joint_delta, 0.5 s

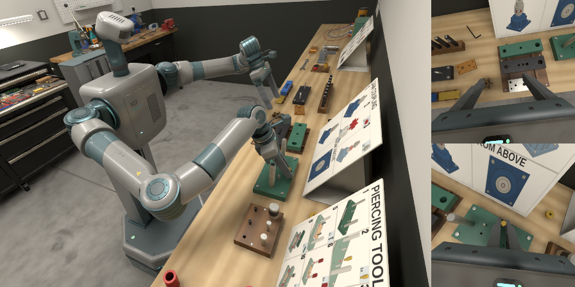R joints 80 20 -71 95 -121 88 50, 729 -15 39, 46 16 -88, 33 -94 0, 12. L joints 74 59 -48 125 -104 105 56, 579 336 124, 43 -1 -90, -2 -100 0, 109. Torso joints 588. Base. Camera 815 -636 629, -41 70 -59, 89 44 -10

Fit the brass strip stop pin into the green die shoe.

R497506500503500498498515 B500500500
